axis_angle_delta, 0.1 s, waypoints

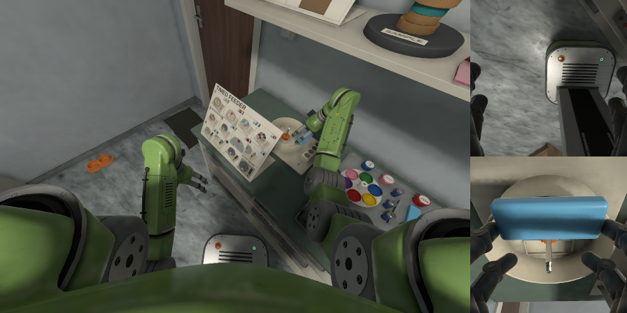R 641 -299 118, 22 22 -95, -71 71 0, 95, tips 18 -54 146, 18 57 146, -18 42 147, -18 -42 147. L 326 213 128, 0 0 -100, 0 -100 0, 126, tips 18 74 147, 18 -74 147, -18 -74 147, -18 74 147. Base. Camera 105 6 727, 53 3 -85, 6 -100 0

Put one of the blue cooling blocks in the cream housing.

right position: -0.1 0.1 0.1; rotation: 0.63 -0.75 -0.21 0.1; gripper: 8.0; thumb: 0.0 1.1 0.1; index: 0.0 -1.6 0.1; middle: 0.0 -0.2 0.0; ring: 0.0 0.2 0.0
left position: -0.1 0.1 0.0; rotation: 0.28 -0.96 0.07 0.2
base: 2.4 2.5 0.0
